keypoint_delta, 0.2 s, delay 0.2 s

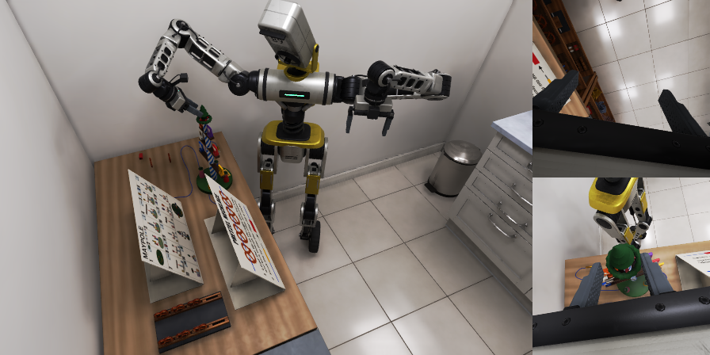R -271 737 1082, 60 74 30, 44 0 -90, 51. L 336 703 906, 0 100 0, 99 0 -14, 110. Base. Camera 1147, 0 72 70, 100 1 0

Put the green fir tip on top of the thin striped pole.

R453466479473523487473523487 L500500500 B500500500
